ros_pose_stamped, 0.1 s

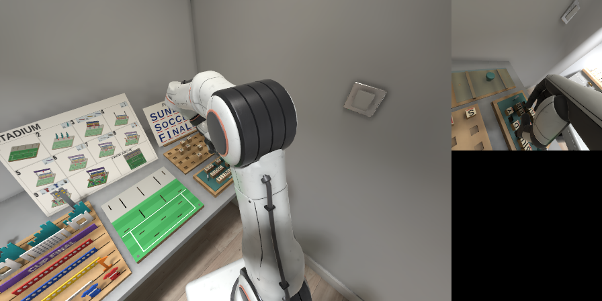R 530 -79 71, -1 0 -100, -56 -83 0, 5, tips 25 48 154, 26 86 157, 9 62 104, -14 57 93, -30 57 83. Camera 17 125 637, 66 -28 -70, -38 -92 0
pose: {position: {x: 0.5297, y: -0.0793, z: 0.0709}, orientation: {x: 0.957, y: -0.290, z: -0.003, w: 0.000}}
gripper: {position: 0.0048}
thumb: {thumb_x: 0.0246, thumb_y: 0.0478, thumb_z: 0.1544}
index: {index_x: 0.0255, index_y: 0.0856, index_z: 0.1566}
middle: {middle_x: 0.0087, middle_y: 0.0621, middle_z: 0.1039}
ring: {ring_x: -0.0137, ring_y: 0.0571, ring_z: 0.0933}
little: {little_x: -0.0305, little_y: 0.0565, little_z: 0.0831}

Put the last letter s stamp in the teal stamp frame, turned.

pose: {position: {x: 0.5513, y: -0.0843, z: 0.0711}, orientation: {x: 0.977, y: -0.214, z: 0.001, w: 0.001}}
gripper: {position: 0.0045}
thumb: {thumb_x: 0.0246, thumb_y: 0.0479, thumb_z: 0.1544}
index: {index_x: 0.0254, index_y: 0.0852, index_z: 0.1565}
middle: {middle_x: 0.0086, middle_y: 0.0624, middle_z: 0.1045}
ring: {ring_x: -0.0137, ring_y: 0.0568, ring_z: 0.0928}
little: {little_x: -0.0299, little_y: 0.0556, little_z: 0.0837}
